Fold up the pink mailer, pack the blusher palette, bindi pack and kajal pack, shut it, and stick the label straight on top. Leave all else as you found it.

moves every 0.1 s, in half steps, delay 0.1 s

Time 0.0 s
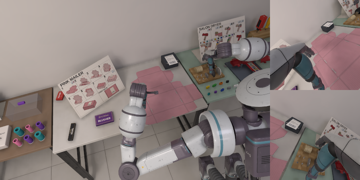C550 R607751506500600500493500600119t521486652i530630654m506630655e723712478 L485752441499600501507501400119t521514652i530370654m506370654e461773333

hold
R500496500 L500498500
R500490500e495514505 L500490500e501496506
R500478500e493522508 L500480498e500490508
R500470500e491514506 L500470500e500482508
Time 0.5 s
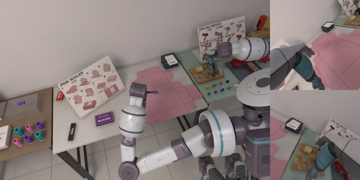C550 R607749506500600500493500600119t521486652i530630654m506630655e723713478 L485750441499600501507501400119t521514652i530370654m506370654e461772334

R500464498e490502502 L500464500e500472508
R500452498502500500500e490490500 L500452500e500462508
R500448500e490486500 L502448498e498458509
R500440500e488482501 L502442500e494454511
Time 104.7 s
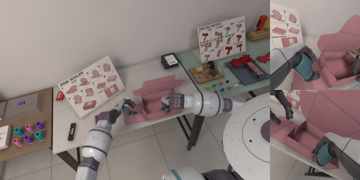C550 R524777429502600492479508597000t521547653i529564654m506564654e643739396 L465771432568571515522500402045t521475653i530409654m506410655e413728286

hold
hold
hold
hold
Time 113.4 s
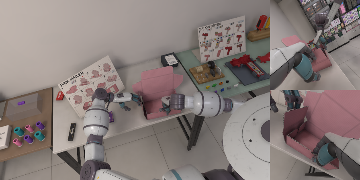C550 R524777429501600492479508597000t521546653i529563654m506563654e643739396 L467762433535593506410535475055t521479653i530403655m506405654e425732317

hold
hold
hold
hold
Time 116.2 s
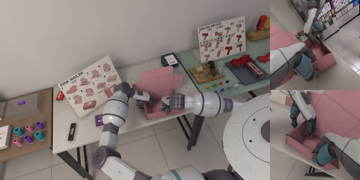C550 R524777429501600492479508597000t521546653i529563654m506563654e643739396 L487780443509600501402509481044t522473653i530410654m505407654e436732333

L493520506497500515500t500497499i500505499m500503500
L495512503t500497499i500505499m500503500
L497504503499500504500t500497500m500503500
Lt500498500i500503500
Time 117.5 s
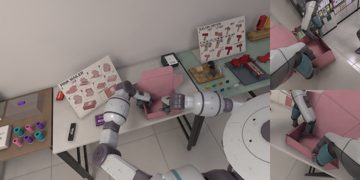C550 R524777429501600492479508597000t521546653i529563654m506563654e643739396 L485782444499600500402499481022t522460651i530418655m506417654e437731335

Lt500492498i499511497m500504499
Lt500491497
Lt501490497i500512497
Lt501489497m501504499
Lt501488497i500513497
L498500502t501487496i499514496m500505499
L498496502t501485496i499515496m500506499
L498494502
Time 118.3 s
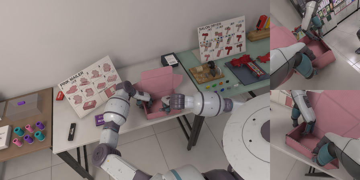C550 R524777429501600492479508597000t521546653i529563654m506563654e643739396 L485782444500600500402499481020t522459651i530420655m506419654e437731335

L498492502t501483495i500516495m500506498
Lt501481494i500517495m500507498
Lt501480494i500518495
L498498502t502479493m501507498
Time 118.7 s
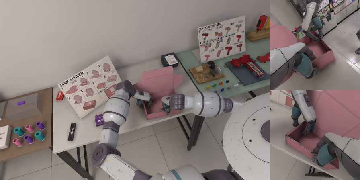C550 R524777429501600492478508597000t521546653i529563654m506563654e643739396 L485781443499600500402499481019t522459652i530421655m506420654e436730335

L498498502t502478492i499517494m501507498
Lt502477492i499517494m500507498
hold
Lt502477491i500516494m500505498
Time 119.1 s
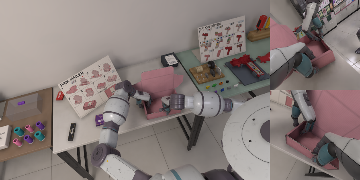C550 R524777429501600492479508597000t521546653i529563654m506563654e643739396 L485781444499600500402499481010t522456651i530426654m506424653e436730335

Lt503477491i500515495m500505499
Lt503476490m500505498
Lt503475490i499516494m500506498
R502518500t503525491i500484493m500493497 Lt503473489i499517494m501507498
R502514498500500500500t501509498i500495498m500498499 L504506501i499517493
R503508495504500499500t500499500i499500500m501500500 L504512501
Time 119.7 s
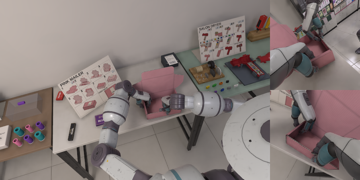C550 R524777429501600493479507597000t522546653i530563654m506563654e643739396 L484781444499600500402499481004t522453651i530430654m506429653e436730335

R502502491506500501500i499501500m501501500 L504516501
R503498493508500500500m500501500 L502516500
R501498496t500500499i500501500m500501500 L500516500
R500494498t500497499i499502499m500503499 L498520500
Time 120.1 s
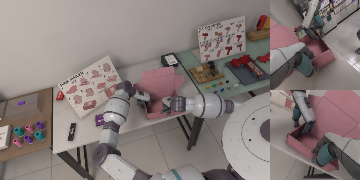C550 R525777428500600497479503598001t521544653i529566655m506565654e644739395 L485782444500600500402500481004t522453651i530430654m506428654e437731336

R496472501t500494500i499511500m500510500
R492446502502498502500i500512500m499511500e492478518 L500520498t504473489m500508496
R481438498513496505500t500498501i501507500m499507501e490478519
R470448492526494507500t500501500i501500499
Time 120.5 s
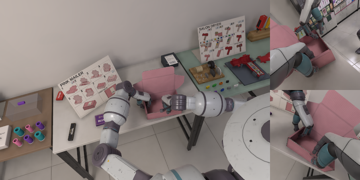C550 R524771427500600499478501598015t521539653i529576655m506574654e643737397 L485782444500600500402500481003t522453651i530430654m506428654e437731336

R460470486539492510500t500502500i501498500m500499500
R456484485548492514500i500498500 Lt503474489i499518492
R455496483551490516500e493522487
R453496484553490517500e491520488
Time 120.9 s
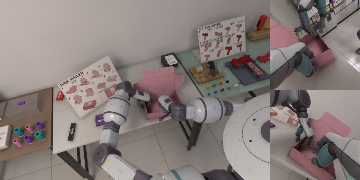C550 R515762426491595529474470592014t521541653i530576655m505575654e641738397 L485782444500600500402500481003t522453651i530430653m506428653e437731336

R448498487553490517500e485522487
R439500491549488516500e473524488
R429502503536490513500e458518495
R423502515522492507500e445510500
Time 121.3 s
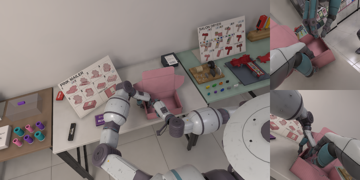C550 R503761424478578559473437573014t521541653i530575655m506575654e637742395 L485782444500600500402500481003t522453651i530430653m506428653e437731336

R431508519513494505500e447506501 L498520500
R448518515509496504500e461508498
R474528510e480512494
R491532506e494510493
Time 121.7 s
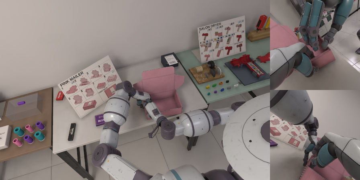C550 R491762427474571565473430566014t521541653i530575655m506575654e627744395 L485782444500600500402500481003t522453651i531430653m506428653e437731336

R498532502
R498530502
R499534504t500495501
R499538506t500491502
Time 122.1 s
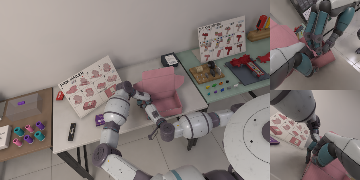C550 R490767427473571565473429565005t521549651i530575655m506575654e626746394 L485782444500600500402500481003t522453651i531430653m506428653e437731336

R498534509t500486504
R498528511t500481506
Rt500476507
Rt500472508
Rt500469508
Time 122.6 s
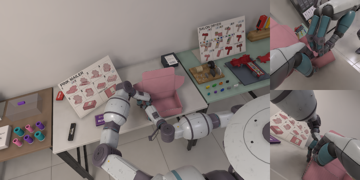C550 R490768427472571565473429565000t522556648i530575655m506575654e626747393 L485782444500600500402500481003t522453651i530430653m506428653e437731336

Rt500466508
Rt500464507
R498526511t500460506i500501500m500501500 L498518500
R498518509t500454505i500505500m500505500 L498510500
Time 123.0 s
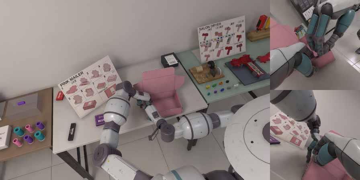C550 R490768427472570565473429565001t522554650i530575655m506575654e626747393 L485782444500600500402500481003t522453651i530430653m506428653e437731336

R498510509t500447504i500508500m500508500e499496504 L498502500
R501502504t501442501i500510500m500510500e501492506 L498500500
R503496497t501444500i500509500m500509500e503494503
R511480485t501450499e507492505
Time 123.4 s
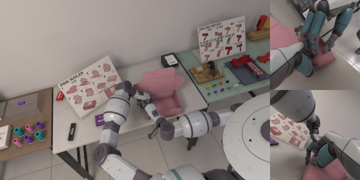C550 R489765429472570566473429565022t523541652i530583655m505583654e626745394 L485782444500600499402499481004t522452651i531429654m506428654e437731336

R522466481496500499500t497458498e518488506
R551462489487498499500e553480507
R580462499478494503500t499508500e590468507 L500502502
R608468505468492505500t500528502e626454503 L502502508500496500500
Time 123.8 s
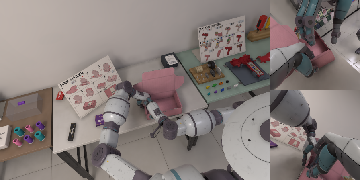C550 R494758425472573563472432568074t522494652i530588655m505589654e631743396 L485782444500600499402499481004t522452651i531429654m506428654e437731335

R623480508462490504500t500529501e644444495 L501504512500490500500
R623484512460490505500t499519500e649432488 L498502517500488500500
R615488512462490504500e641426481 L498504517500488500500
R592490508468492503500e614434479 L498506519500488500500
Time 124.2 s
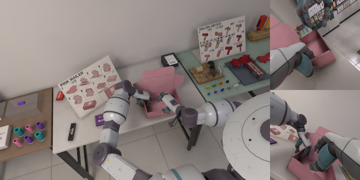C550 R518752426466585541470449581044t522524654i530589655m505589654e659732395 L484782446500600499403499476004t521452651i531430654m506427654e437731336

R571492507476494501500e586446479 L496506517500488500500
R563492507483496498500e570450483 L494504518502488500500
R568492512486496493500e568444481 L495504515502488502500
R585490516485494489500e580430474 L498504509
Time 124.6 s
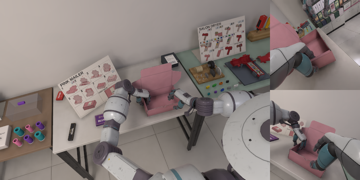C550 R533750427463590525467462587041t521527654i530589655m505589654e679719391 L484782450500600499405500469004t521452651i531430654m506427654e438730337

R605482520485492487500e592414463 L501502504500498500500
R617484519483490487500e596410452
R617482521481490488500e591410447
R615482522481492486500
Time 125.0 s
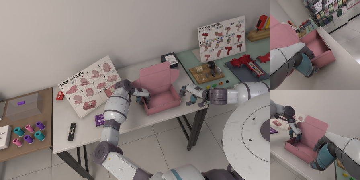C550 R556747430471595513459475588041t521527654i530589655m505589654e698703384 L483782452500600499406500465004t521452651i531429654m506427654e439730338

R615480522482492485500
R613482522482492485500
R607482522483492487500
R586486518486494491500
